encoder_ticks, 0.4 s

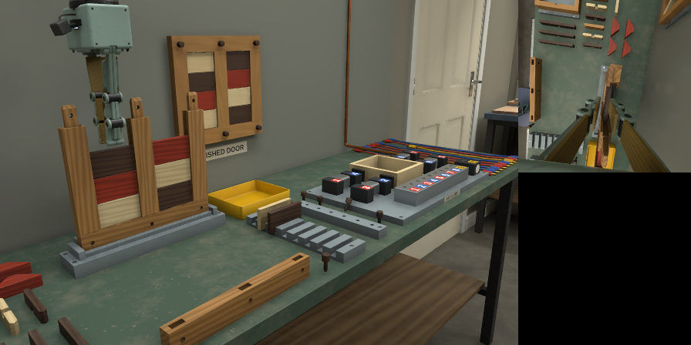R joints -26 51 57 0 72 116, 928 434 256, 1 0 -100, 100 0 1, 23. Torso joints 134. Base. Camera 87 803 412, 71 -65 -28, -68 -73 -3
1754,2629,2697,2048,2862,3367,23,134,0,0,2048

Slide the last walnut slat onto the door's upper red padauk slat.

1741,2530,2891,2047,2768,3380,23,135,0,0,2048
